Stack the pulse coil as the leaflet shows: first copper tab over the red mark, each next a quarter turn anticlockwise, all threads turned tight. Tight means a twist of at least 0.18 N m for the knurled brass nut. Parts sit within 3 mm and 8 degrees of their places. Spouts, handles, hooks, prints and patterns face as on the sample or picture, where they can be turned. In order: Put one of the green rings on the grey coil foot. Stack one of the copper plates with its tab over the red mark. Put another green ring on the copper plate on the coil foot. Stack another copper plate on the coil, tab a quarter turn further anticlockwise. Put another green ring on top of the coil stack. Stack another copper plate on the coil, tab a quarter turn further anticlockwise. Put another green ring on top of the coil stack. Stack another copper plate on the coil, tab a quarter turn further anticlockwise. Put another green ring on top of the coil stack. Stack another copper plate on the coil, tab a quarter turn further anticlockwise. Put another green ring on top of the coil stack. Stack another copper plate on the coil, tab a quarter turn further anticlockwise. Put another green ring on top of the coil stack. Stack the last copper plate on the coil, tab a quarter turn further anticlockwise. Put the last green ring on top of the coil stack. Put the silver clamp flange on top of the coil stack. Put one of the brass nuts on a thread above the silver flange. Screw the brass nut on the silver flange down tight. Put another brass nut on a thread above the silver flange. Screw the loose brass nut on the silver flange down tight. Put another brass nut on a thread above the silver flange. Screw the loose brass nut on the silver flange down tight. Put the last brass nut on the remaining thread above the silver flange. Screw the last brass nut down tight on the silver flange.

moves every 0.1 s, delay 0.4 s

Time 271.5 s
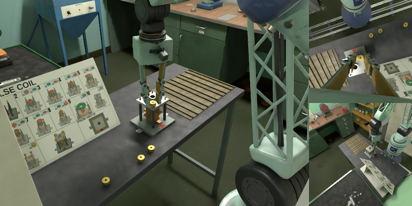C533 R498633463500600500407500464033e547468393

R500500500500500500493
hold
R500500500500502500500
R500502500500508500500
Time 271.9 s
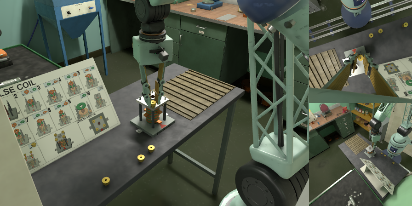C533 R498633463500600500407500464025e547468393

R500504500500516500500
R500504500500527500500
R500504500500536500500
R500504500500541500500
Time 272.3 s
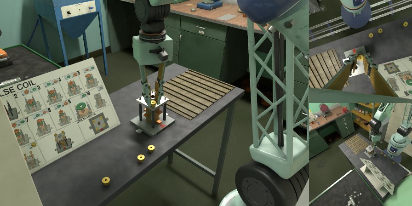C533 R498633463500600500406500466024e547468393

R500504500500542500500
R500504500500541500500
R500504500500541500500
R500504500500541500500
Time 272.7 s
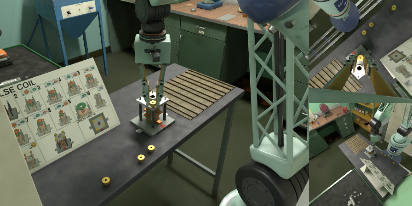C533 R498633463500600500400500509024e547468393

R500504500500541500500
R500504500500541500500
R500504500500541500500
R500504500500541500500
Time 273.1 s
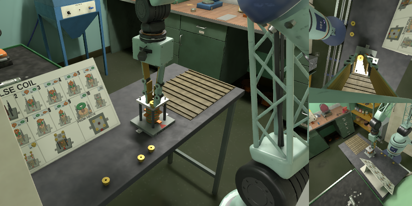C533 R498633463500600500424500565024e547468393

R500504500500541500500
R500504500500542500500
R500504500500542500500
R500504500500541500500
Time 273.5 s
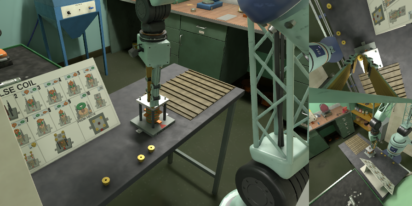C533 R498633463500600500475500597024e547468393

R500504500500541500500
R500504500500541500500
R500504500500541500500
R500504500500541500500
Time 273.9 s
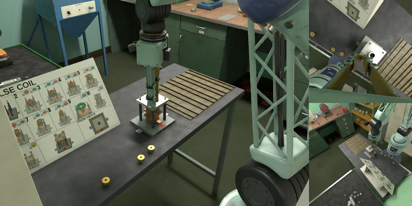C533 R498633463500600500536500593024e547468393

R500504500500541500500
R500504500500541500500
R500504500500541500500
R500504500500541500500
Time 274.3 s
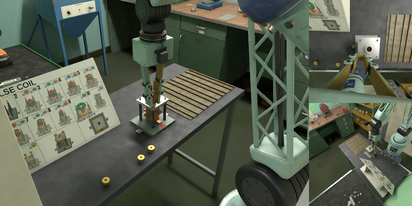C533 R498633463500600500583500556024e547468393

R500504500500542500500
R500503500500542500500
R500503500500541500500
R500503500500541500500
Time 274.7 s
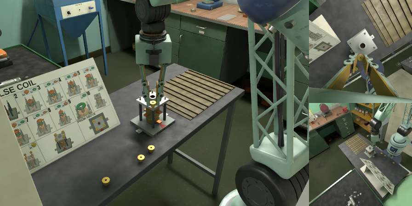C533 R498633463500600500600500499024e547468392

R500503500500541500500
R500503500500541500500
R500503500500541500500
R500503500500541500500
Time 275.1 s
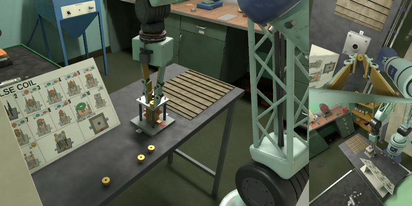C533 R498633463500600500581500441024e547468392

R500503500500541500500
R500503500500541500500
R500503500500542500500
R500503500500542500500
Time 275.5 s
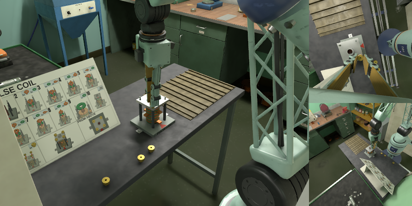C533 R498633463500600500533500405024e547468393

R500503500500540500500
R500502500500532500500
R500501500500522500500
R500500500500511500500
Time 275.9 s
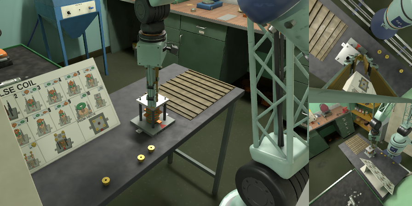C533 R498633463500600500472500404024e547468393

R500500500500504500500
hold
hold
R500500500500500500510
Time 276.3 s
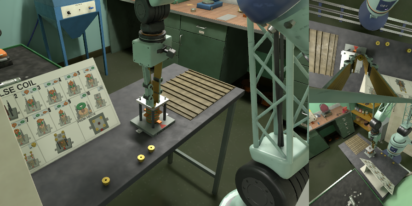C533 R498634463500600500436500423024e547468393

R500500500500500500509
hold
hold
R500500500500499500500
R500500500500492500500
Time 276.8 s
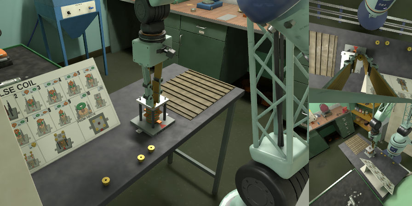C533 R498634463500600500434500425024e547468393

R500500500500483500500
R500500500500473500500
R500500500500464500500
R500500500500460500500
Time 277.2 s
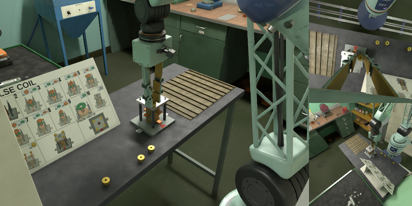C533 R498633463500600500435500424033e547468393

R500500500500459500500
R500500500500459500500
R500500500500459500500
R500500500500460500500
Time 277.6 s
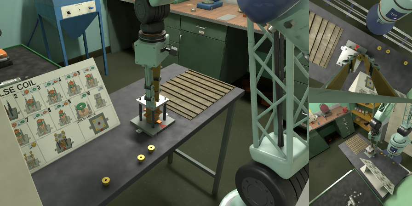C533 R498633463500600500468500405033e547468393

R500500500499460500500
R500500500499459500500
R500500500500459500500
R500500500500460500500
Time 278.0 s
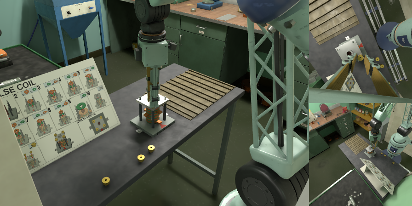C533 R498633463500600500528500404033e547468392

R500500500500460500500
R500500500500459500500
R500500500500459500500
R500500500500460500500
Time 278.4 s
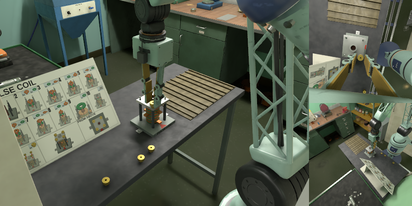C533 R498633463500600500578500438033e547468393

R500500500500460500500
R501500500500459500500
R500501501500459500500
R500500500500460500500
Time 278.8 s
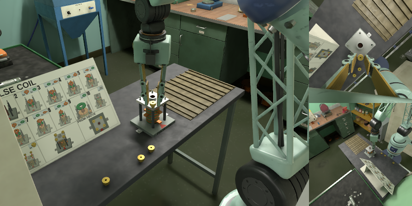C533 R498633463500600500600500494033e547468393

R500500500500460500500
R500500500500459500500
R500500500500459500500
R500500499500460500500
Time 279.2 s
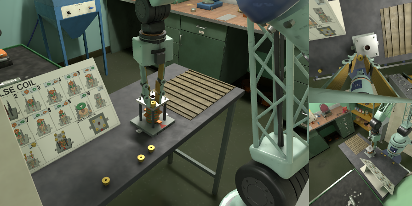C533 R498634463500600500585500553033e547468393

R500500500500460500500
R500500500500459500500
R500500500500459500500
R500500500500459500500
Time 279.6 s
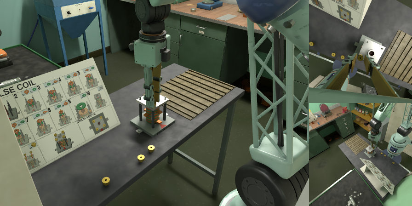C533 R498633463500600500539500592033e547468393

R500500500500460500500
R500500500500460500500
R500500500500459500500
R500500500500459500500
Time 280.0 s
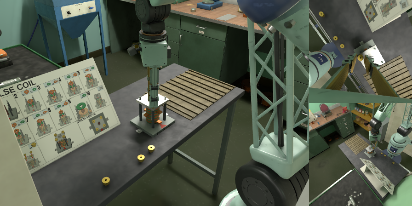C533 R498633463500600500479500598033e547468393

R500500500500460500500
R500500500500460500500
R500500500500459500500
R500500500500459500500
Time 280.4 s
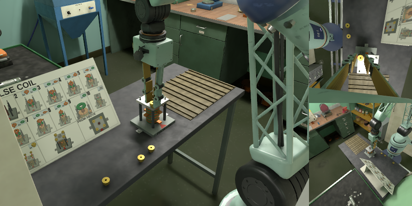C533 R498633463500600500427500568033e547468393

R500500500500461500500
R500500500500469500500
R500500500500478500500
R500500500500489500500
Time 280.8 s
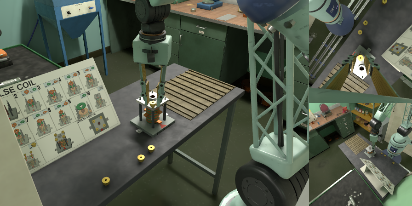C533 R498633463500600500401500514033e547468393

hold
hold
R500500500500500500488
hold
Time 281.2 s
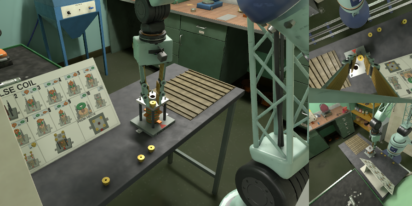C533 R498633463500600500406500467033e547468393

hold
hold
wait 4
R500500500500500500493
hold
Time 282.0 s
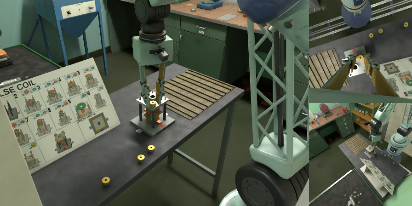C533 R498633463500600500407500464033e547468393

R500500500500502500500
R500502500500508500500
R500503500500516500500
R500504500500525500500
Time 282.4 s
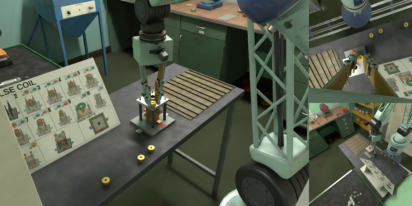C533 R498633463500600500407500464024e547468393

R500504500500533500500
R500504500500536500500
R500504500500537500500
R500504500500537500500
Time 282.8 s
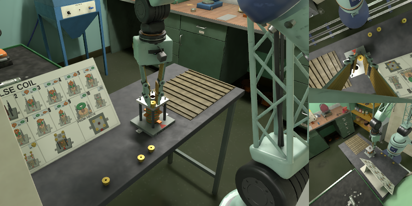C533 R498633463500600500403500475024e547468393

R500504500500537500500
R500504500500537500500
R500504500500537500500
R500504500500537500500
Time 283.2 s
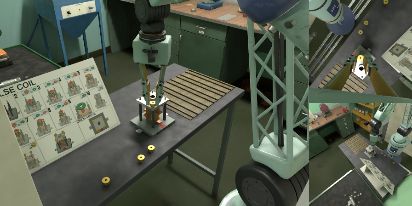C533 R498633463500600500403500526024e547468393

R500503500500537500500
R500503500500536500500
R500503500500535500500
R500502500500530500500
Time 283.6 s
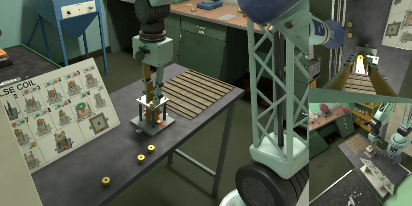C533 R498633463500600500431500573024e547468393

R500500500500523500500
R500500500500514500500
hold
hold
